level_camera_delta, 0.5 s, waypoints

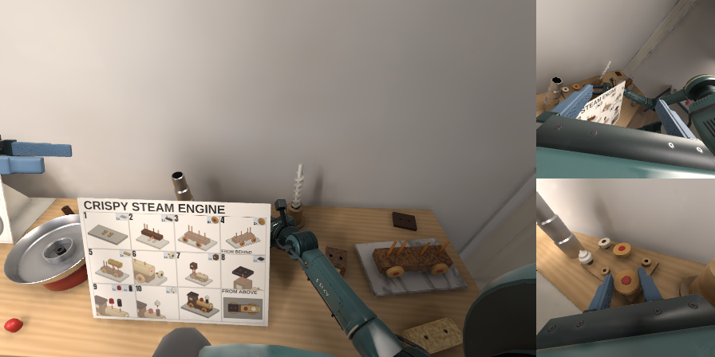R -29 603 480, -52 48 71, 81 0 59, 42. L -326 219 298, 91 27 31, 40 -39 -83, 110. Base. Head -17 41. Camera 1431, 0 66 75, 100 0 0

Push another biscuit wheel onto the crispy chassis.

R561432483499492472493 L500500500 B500500500 E500500
